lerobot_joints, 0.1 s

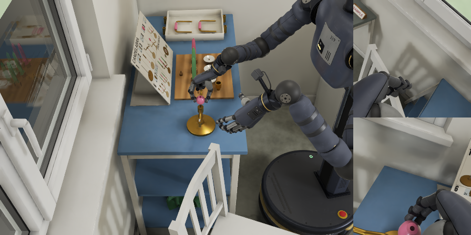R joints 32 18 -37 106 9 -86 68, 586 -91 165, 15 30 -94, 93 -38 3, 31, tips 15 23 124, 24 69 125, 6 69 125, -10 43 56, -22 42 51. L joints 44 47 -14 118 63 -90 102, 551 218 394, 25 -80 -55, -75 -52 42, 96, tips 15 12 123, 21 -106 124, 4 -106 125, -13 -107 122, -28 -104 102. Torso joints 769. Base. Camera 843 1122 1332, -9 -69 -72, -98 18 -6
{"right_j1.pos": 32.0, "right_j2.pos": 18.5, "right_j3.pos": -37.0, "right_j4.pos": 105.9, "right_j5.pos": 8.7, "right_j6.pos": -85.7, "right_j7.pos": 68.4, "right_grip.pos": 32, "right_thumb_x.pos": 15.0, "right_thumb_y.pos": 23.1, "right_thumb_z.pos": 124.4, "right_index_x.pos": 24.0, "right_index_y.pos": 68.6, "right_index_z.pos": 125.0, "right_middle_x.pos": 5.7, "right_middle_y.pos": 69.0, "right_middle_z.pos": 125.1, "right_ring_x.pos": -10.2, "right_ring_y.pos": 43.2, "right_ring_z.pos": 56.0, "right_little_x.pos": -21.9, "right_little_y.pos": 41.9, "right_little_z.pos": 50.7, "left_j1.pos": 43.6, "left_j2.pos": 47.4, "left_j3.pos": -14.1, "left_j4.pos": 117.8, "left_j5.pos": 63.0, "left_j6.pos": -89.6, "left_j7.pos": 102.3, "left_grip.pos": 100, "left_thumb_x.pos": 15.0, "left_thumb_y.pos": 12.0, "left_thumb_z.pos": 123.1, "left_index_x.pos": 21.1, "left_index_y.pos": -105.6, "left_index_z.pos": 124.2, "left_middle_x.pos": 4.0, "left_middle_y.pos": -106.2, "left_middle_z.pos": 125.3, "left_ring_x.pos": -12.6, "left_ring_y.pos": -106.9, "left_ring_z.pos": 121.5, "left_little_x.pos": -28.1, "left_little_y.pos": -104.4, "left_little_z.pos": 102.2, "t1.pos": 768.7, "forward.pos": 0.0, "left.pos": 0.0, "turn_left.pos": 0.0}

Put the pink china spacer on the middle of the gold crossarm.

{"right_j1.pos": 30.6, "right_j2.pos": 18.6, "right_j3.pos": -37.4, "right_j4.pos": 105.0, "right_j5.pos": 7.7, "right_j6.pos": -83.5, "right_j7.pos": 68.7, "right_grip.pos": 17, "right_thumb_x.pos": 15.9, "right_thumb_y.pos": 34.6, "right_thumb_z.pos": 122.0, "right_index_x.pos": 22.6, "right_index_y.pos": 63.7, "right_index_z.pos": 124.0, "right_middle_x.pos": 5.6, "right_middle_y.pos": 61.5, "right_middle_z.pos": 122.5, "right_ring_x.pos": -10.5, "right_ring_y.pos": 42.7, "right_ring_z.pos": 55.8, "right_little_x.pos": -21.3, "right_little_y.pos": 41.6, "right_little_z.pos": 51.0, "left_j1.pos": 43.6, "left_j2.pos": 47.5, "left_j3.pos": -14.1, "left_j4.pos": 117.8, "left_j5.pos": 63.0, "left_j6.pos": -89.6, "left_j7.pos": 102.3, "left_grip.pos": 100, "left_thumb_x.pos": 15.0, "left_thumb_y.pos": 12.0, "left_thumb_z.pos": 123.1, "left_index_x.pos": 21.1, "left_index_y.pos": -105.6, "left_index_z.pos": 124.2, "left_middle_x.pos": 4.0, "left_middle_y.pos": -106.2, "left_middle_z.pos": 125.3, "left_ring_x.pos": -12.6, "left_ring_y.pos": -106.9, "left_ring_z.pos": 121.5, "left_little_x.pos": -28.1, "left_little_y.pos": -104.4, "left_little_z.pos": 102.2, "t1.pos": 768.7, "forward.pos": 0.1, "left.pos": 0.0, "turn_left.pos": 0.0}
